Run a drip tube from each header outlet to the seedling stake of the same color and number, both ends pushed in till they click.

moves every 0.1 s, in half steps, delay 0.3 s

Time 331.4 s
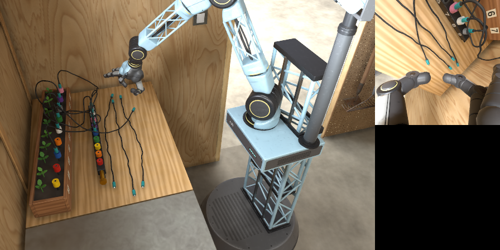C541 R431753614474594522418467547024t500474658i530625657m500521660r470623659e537616580

R484568515501474475500t500501500m500498499r500502498
R481572509501478480500t500501501m500503502
R484564504501486486500m500502501r500505496
R493550501502492493500t500501500i500501499
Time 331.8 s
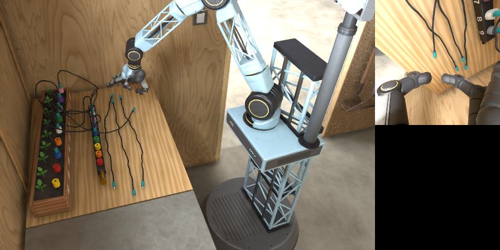C541 R434764620490597521404485526020t500475657i530625657m500519659r470621660e526624589

R497532500r500503497
R500518500i500502498
R500506500500500500500
R500502500
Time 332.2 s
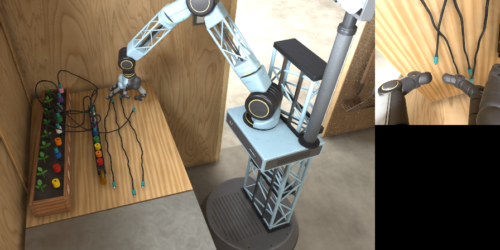C541 R431777621498598521401494516021t500476658i530623659m500521660r470625657e517631592

hold
hold
R500520497500502500500
R500540494500504500500
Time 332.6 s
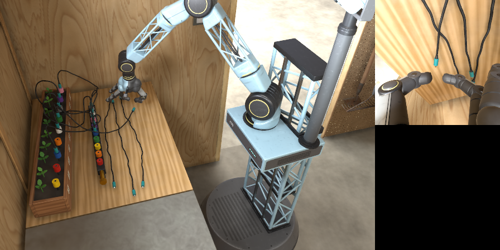C541 R431778621498598521401494516021t500476658i530623659m500521660r470625657e516632592

R499558493499504499500e470528509
R499558493499504499500e468530510
R502552496500504500500e473526506
R500540497
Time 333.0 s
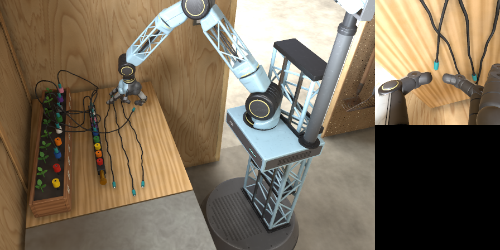C541 R431784621498598521402494518021t500476658i530623659m500521660r470625657e514633592

R501526499
R500516500
Ri500503497
Rt500503501i500502498m500497500
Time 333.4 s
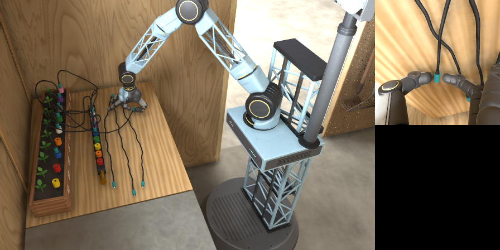C541 R431794620499598520402495520021t500476658i530623659m500521660r470625657e508639594

Rt500504501m500495500
hold
Rt500503501m500495500
Rm500495500
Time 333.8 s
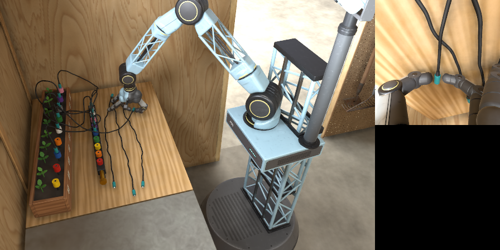C541 R431795620499598520402495520018t500478657i530623658m500520660r470625657e507640594

Rt500502501
Rt500502499i500501499m500493497r500499501
Rt500513494i500498502m500479487r500494505
Rt500521487i500494505m500467474r500493506
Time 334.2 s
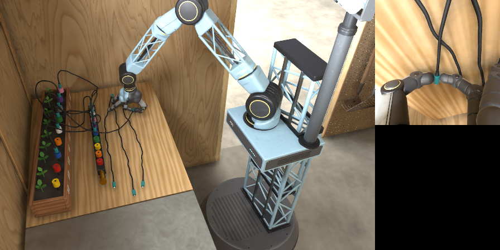C541 R431795620499598520402495520010t500481657i530623658m500514660r470625657e507640594

Rt500524485i500490508m500465471r500492506
Rm500465472r500492506
Rr500492506
Rt500523485i500492506m500464471r500492505
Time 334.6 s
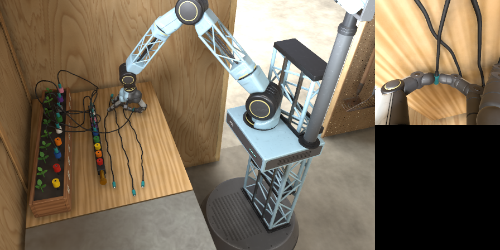C541 R431795620498598520402494520005t500483656i530621661m500511658r470618662e507640594

Rt500524485r500492505
Ri500492506r500492505
Rm500463470r500492505
Rt500524484i500492506r500492505
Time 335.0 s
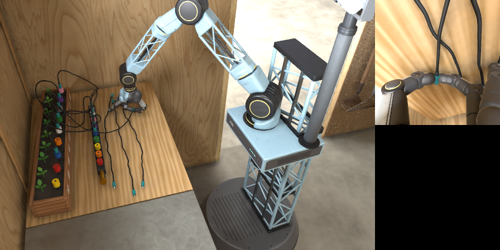C541 R431795620498598520402494520005t500483656i530618663m500512659r470609668e508639594

Rr500492504
hold
R503500500
R503492500i500492506r500495502
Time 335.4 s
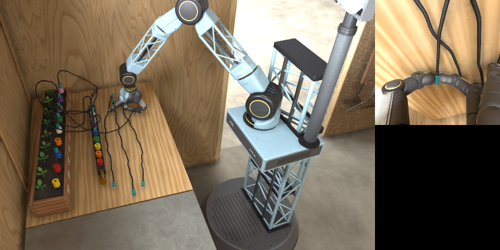C541 R431795620497598520402493520005t500484656i530617664m500512659r470600674e508639593

R503476500
R500458500
R510434502498508504500t500522486i500496503m500465473r500498501
R524418505497516514500t500519488i500495503m500469477r500494503
R532414509495522521500t500516491i500494504m500473482r500491503
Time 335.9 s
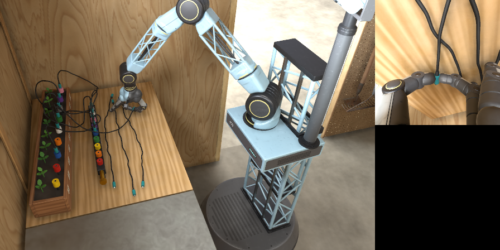C541 R431791620498598520402494520005t500484657i530610669m500512659r470595676e510637593

R529424506493526525500t500513493m500477486
R515434502493528525500t500511494i500498501m500480489r500499500
R503438497493528525500i500502499r500504499
R482438489492526527500t500514492i500504498m500478486r500506498
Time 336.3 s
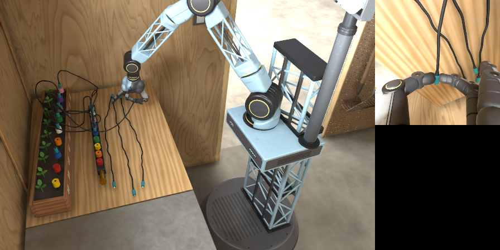C541 R436775621489598519407484532005t500483657i530605673m500512660r470588679e525624590

R463438483493524528500t500515490i500502499m500475483r500505498
R443442473492524529500t500513492i500501499m500479486r500502499e524484481
R429448464490522531500t500514492i500501499m500478486r500502499
R424456461489520532500t500516490i500502498m500474482
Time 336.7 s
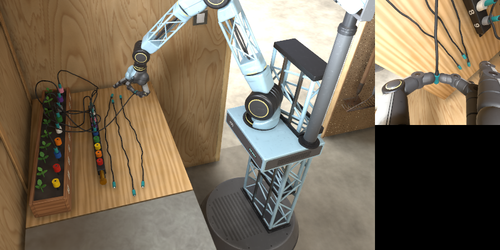C541 R434762620474595517419469550005t500483658i530606671m500512660r470591678e536617584

R425464460487518531500t500519488i500504497m500471479r500502499
R434476460487518531500t500521486m500468475
R444486462486518532500t500523484m500465471
R454494461484518533500t500524483m500463469
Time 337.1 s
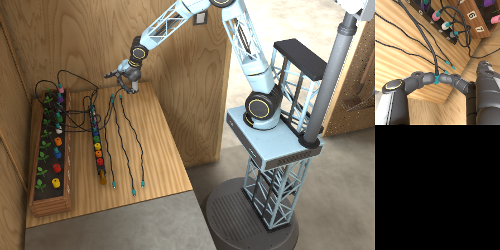C541 R419751612457589516437457564005t500483657i530602674m500512660r470593677e536616580

R463498463484516533500
R475500461483516532500
R481500455483516532500
R488498451483516532500t500522485m500466473r500499501
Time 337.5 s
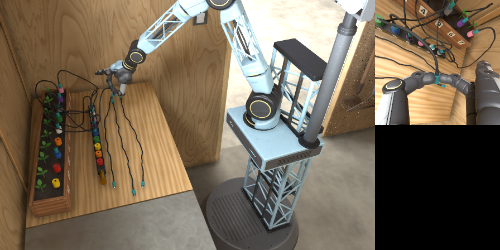C541 R408748604440579514456453577005t500484657i530601674m500512660r470594676e534617576

R497500446484516530500t500520486m500468475
R504500445483518529500t500519487m500469477
R511500441482518530500t500521486m500468475
R518504440482518530500t500519487m500470477e486504467
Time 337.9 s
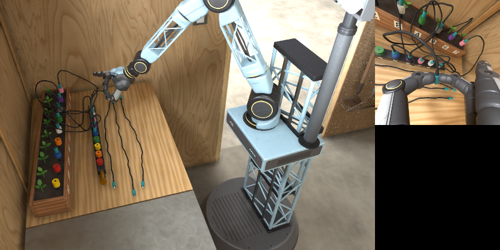C541 R404747596427567512474455585005t500484657i530601674m500512660r470594676e532617572

R523508439483518529500t500521486m500468475e480506467
R523512436483520529500t500523484m500465471r500501500
R521516437482520527500t500524483m500463469
R510524434482518527500
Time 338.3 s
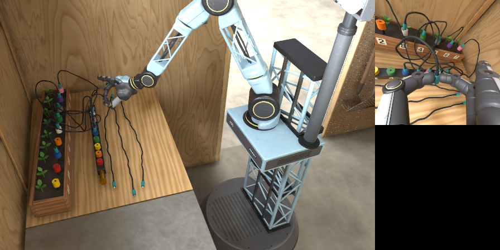C541 R406747582415550516497465594005t500484657i530601674m500512660r470593677e529617563

R497530432480516529500
R479542430482514530500r500500499
R464552430480512529500
R455558436483508526500
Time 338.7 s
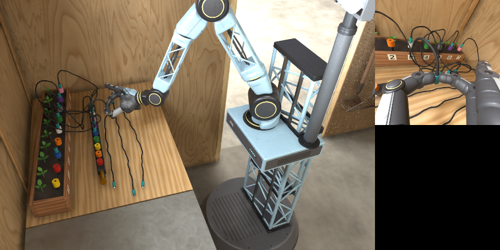C541 R409750569409534522516479596005t500484657i530601674m500512660r470595677e519623558

R457560453488506519500t500523484i500506496m500465472
R465554470492504512500m500464471
R472544485494502508500r500499501
R483530494t500520486i500504498m500468476r500495502
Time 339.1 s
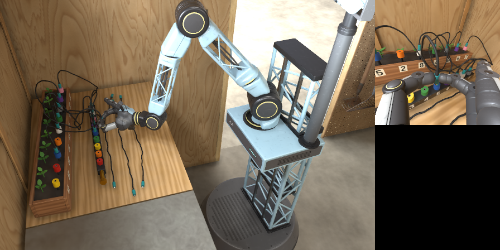C541 R402761556406520526526495597005t500484657i530601674m500512660r470594676e500639552

R490520498t500517489i500501499m500473481r500492503
Rt500514491m500477485r500492503
R499504501t500512493i500501499m500481488r500498501
Ri500498501r500503499
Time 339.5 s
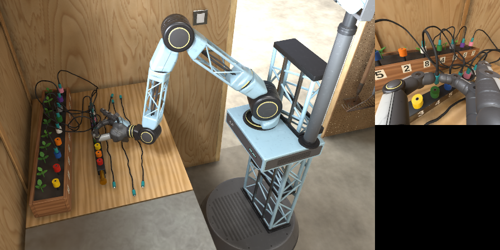C541 R397769553405516527527500596005t500484657i530603673m500512660r470592677e492647551

R500500500r500506498
hold
hold
R500506500r500502499
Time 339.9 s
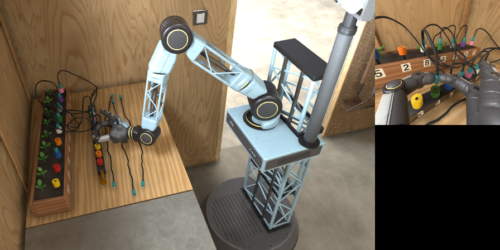C541 R397770553405516527527500596005t500484658i530602674m500512660r470589678e492648551

R497514500499500499500
R497518500499500496500
R497516500
R499514499
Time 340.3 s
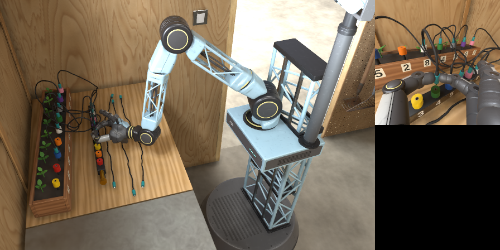C541 R397771553405516527527500596005t500484658i530601674m500512660r470593677e491649551

R499514499
R499512501
R499512501
R499514501
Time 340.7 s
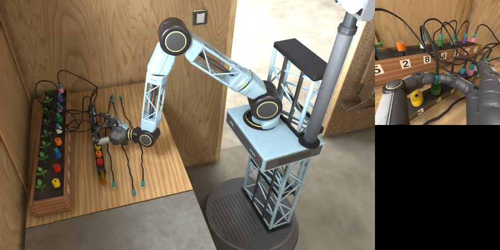C541 R396774552405518527527500596005t500484658i530601674m500512660r470593677e490650551

R500514500
Rt500514491i500500499m500477485r500501500
Rt500517489m500473481
Rt500519487i500499500m500470478
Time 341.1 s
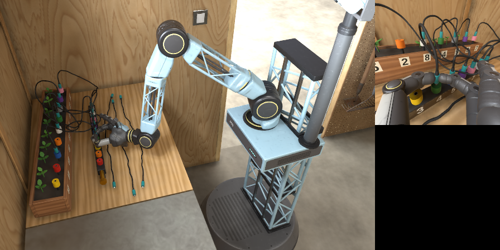C541 R396776552405518527527500596005t500484658i530601674m500512660r470594677e488652551

Rt500521485i500496502m500467474
R500508500t500524482i500495502m500463469
R500514500
R500522500
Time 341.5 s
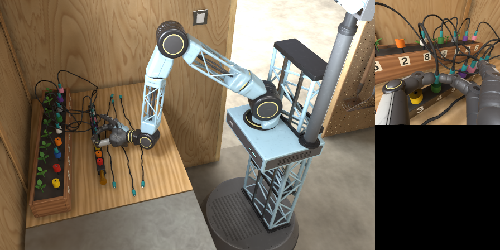C541 R396776552405518527527500596005t500484657i530600674m500512660r470595676e488653551

R500530500
R501536501
R501530501
R501528501
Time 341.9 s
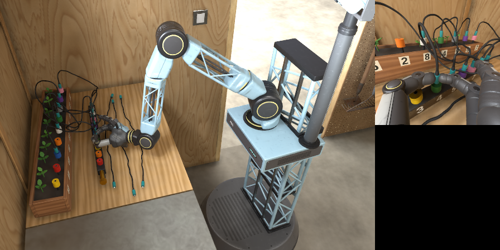C541 R396778552405518527527500596005t500484657i530595676m500512660r470595677e487654550

R501516501
R501504501
R501498501
R501494501
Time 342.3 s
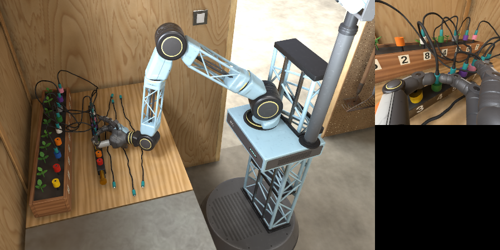C541 R396778552405517526527500596005t500484657i530595676m500512660r470595677e487654551

R501494501
Rt500521485i500499501m500465472r500499500
Rt500523483m500463469
Ri500499500
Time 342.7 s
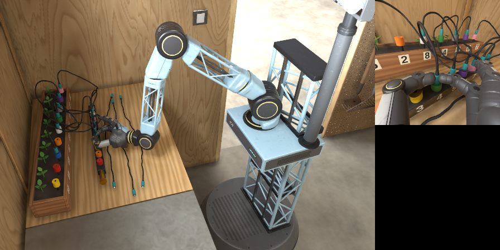C541 R396778552405518526527500596005t500484657i530595676m500512660r470595677e488653551

Rr500501500
hold
Rt500518488m500470478
Rt500507496m500488494r500499500
Rt500499500m500499500
Rm500501500
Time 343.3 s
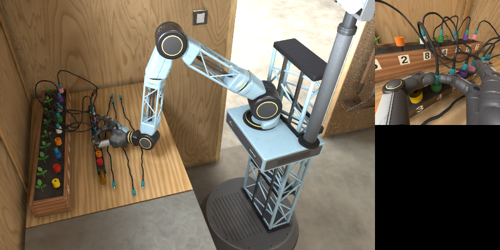C541 R396778552405518527527500596005t500484657i530593676m500512660r470595677e487653551

R500496500
Rt500500499m500500499
Rt500497499m500502499
Rt500493500i500510495m500507499r500510495
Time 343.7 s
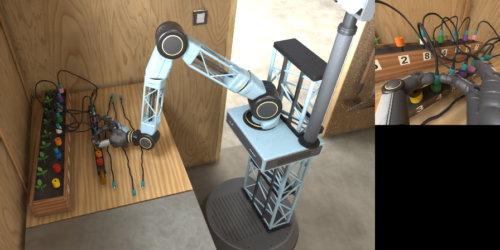C541 R396777552405518527527500596008t500482658i530594676m500514661r470593677e488653551

Rt500493500i500520490m500508499r500517491
Rt500496501i500518490m500505500r500517491
Rt500500501i500518488r500516490
R510500496t500498501i500512490m500503501r500514489
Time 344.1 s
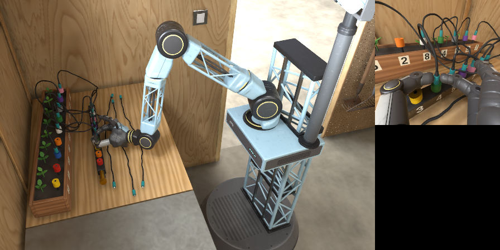C541 R396777553405518527527500596016t500478657i530599674m500518660r470599674e488653551

R522500494t500494500i500509492m500506500r500511491
R529494493499498499500t500491500m500509500r500507494
R530488491499498496500t500489501i500503497m500511500r500504497
R527478491498500491500t500488505i500503497m500511505
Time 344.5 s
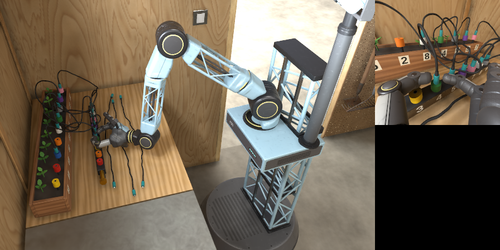C541 R397777552405518527527500596024t500475658i530620661m500522660r470619662e488652550

R523470493496500487500t500488510i500506495m500511510
R519466494495500483500t500489513i500507494m500511514
R519466497495500483500t500492511i500508493m500508511
R517466495495500483500t500496507i500503497
